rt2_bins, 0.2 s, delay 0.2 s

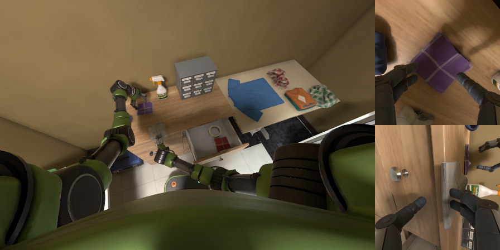R 433 170 151, 86 24 -45, 43 13 89, 40, tips 0 -29 145, 12 28 147, -12 28 147. L 707 309 228, 0 -1 -100, 71 -70 0, 68, tips 0 43 145, 12 -42 146, -12 -42 146. Base. Camera 97 -3 1015, 45 -4 -89, -8 -100 0

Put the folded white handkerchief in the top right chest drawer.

0 133 129 127 128 132 128 174 128 128 128 128 128 128 128 128 128 128 128 128 128 128 128 119 128 128 128 128 128 128 128 128 128 128 128 128
